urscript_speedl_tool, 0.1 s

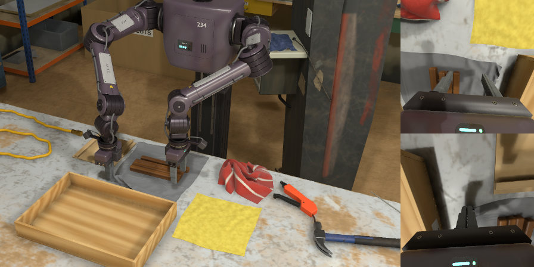R -291 1087 1456, 0 100 0, 37 0 93, 2. L -42 1052 1424, 1 100 0, -37 0 -93, 69. Base. Camera 1114, 2 53 85, 100 -3 0

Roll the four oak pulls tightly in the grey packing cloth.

speedl(in_tool([0.000, 0.000, 0.000, 0.00, 0.00, 0.00]), a=5) # right
rq_move(248) # right
speedl(in_tool([0.022, -0.194, -0.009, 0.00, 0.00, 0.00]), a=5) # left
rq_move(78) # left
set_base([0.000, 0.000, 0.00])
